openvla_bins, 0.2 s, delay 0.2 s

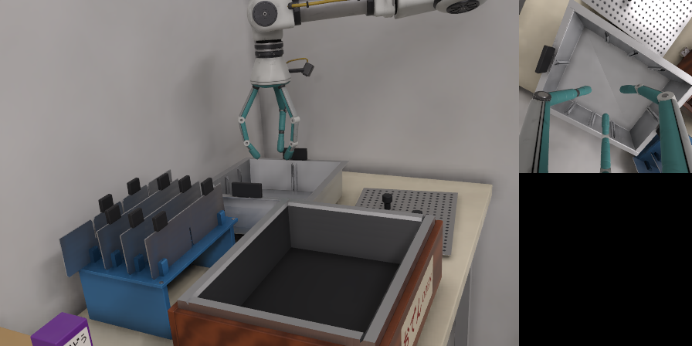R 33 -46 1270, 6 96 28, -34 28 -90, 63, tips 0 -37 200, 33 19 199, -33 19 200. Base. Camera 1325, -9 -93 -36

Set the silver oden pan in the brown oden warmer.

128 129 129 128 128 128 90 128 128 128 128 128 128 128 127 127 128 128 128
